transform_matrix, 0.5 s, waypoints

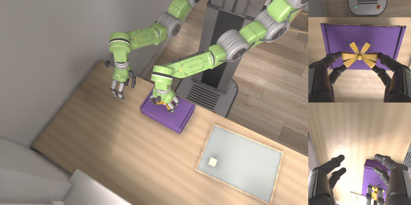R 542 -280 174, 29 6 -96, -96 -3 -29, 72, tips 19 -44 147, 18 44 147, -18 44 147, -18 -44 147. L 497 -97 119, 0 0 -100, 4 100 0, 82, tips 19 49 146, 18 -49 147, -18 -40 146, -18 40 146. Base. Camera 878 127 1055, -35 -26 -90, -48 87 -6
right matrix: 0.040 -0.957 0.288 0.542 -0.998 -0.025 0.055 -0.280 -0.046 -0.290 -0.956 0.174; gripper: 0.072; thumb: 0.019 -0.044 0.147; index: 0.018 0.044 0.147; middle: -0.018 0.044 0.147; ring: -0.018 -0.044 0.147
left matrix: -0.999 0.043 0.002 0.497 0.043 0.999 0.001 -0.097 -0.002 0.001 -1.000 0.119; gripper: 0.082; thumb: 0.019 0.049 0.146; index: 0.018 -0.049 0.147; middle: -0.018 -0.040 0.146; ring: -0.018 0.040 0.146
base: 0.000 0.000 0.000

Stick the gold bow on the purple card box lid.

right matrix: 0.038 -0.957 0.287 0.543 -0.998 -0.022 0.059 -0.279 -0.050 -0.288 -0.956 0.175; thumb: 0.019 -0.045 0.146; ring: -0.018 -0.045 0.147
left matrix: -0.999 0.042 0.001 0.492 0.042 0.999 -0.007 -0.109 -0.001 -0.007 -1.000 0.085; gripper: 0.067; thumb: 0.018 0.030 0.145; index: 0.018 -0.022 0.144; middle: -0.018 -0.016 0.141; ring: -0.018 0.016 0.142
